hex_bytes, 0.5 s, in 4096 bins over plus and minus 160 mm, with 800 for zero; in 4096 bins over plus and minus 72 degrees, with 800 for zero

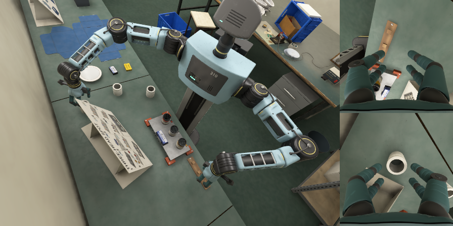R -334 835 542, 1 100 0, 24 -1 97, 58, tips 19 -37 131, 19 37 131, -19 37 131, -19 -37 131. L 327 792 157, 0 100 0, -60 0 -80, 46, tips 19 31 131, 19 -31 131, -19 -32 131, -19 31 131. Base. Camera 944, 17 84 52, 98 -19 0

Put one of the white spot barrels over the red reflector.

80080984A80B8028017958008008008008008008008008008008008008017FC7FE800800800966800800800800800800800800800800800800800800800
